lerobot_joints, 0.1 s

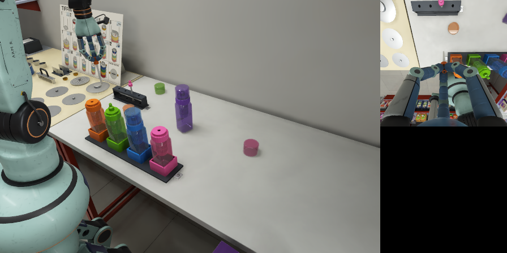R joints -34 -2 108 -4 67 146, 321 208 289, 0 1 -100, -35 -94 -1, 5, tips 0 -9 146, 10 5 146, -10 5 146. Torso joints 276. Base. Camera -105 -773 671, 55 59 -59, 71 -70 -5
{"j1.pos": -33.9, "j2.pos": -1.9, "j3.pos": 108.4, "j4.pos": -4.4, "j5.pos": 66.5, "j6.pos": 146.1, "grip.pos": 3, "thumb_x.pos": 0.0, "thumb_y.pos": -8.7, "thumb_z.pos": 145.9, "index_x.pos": 9.7, "index_y.pos": 5.2, "index_z.pos": 146.1, "middle_x.pos": -9.8, "middle_y.pos": 5.4, "middle_z.pos": 145.9, "t1.pos": 275.8, "forward.pos": 0.0, "left.pos": 0.0, "turn_left.pos": 0.0}

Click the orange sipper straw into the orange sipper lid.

{"j1.pos": -32.7, "j2.pos": -9.5, "j3.pos": 115.2, "j4.pos": -4.3, "j5.pos": 67.9, "j6.pos": 144.7, "grip.pos": 0, "thumb_x.pos": 0.0, "thumb_y.pos": 3.0, "thumb_z.pos": 139.5, "index_x.pos": -5.7, "index_y.pos": -4.0, "index_z.pos": 135.9, "middle_x.pos": 5.9, "middle_y.pos": -2.6, "middle_z.pos": 136.7, "t1.pos": 275.8, "forward.pos": 0.0, "left.pos": 0.0, "turn_left.pos": 0.0}
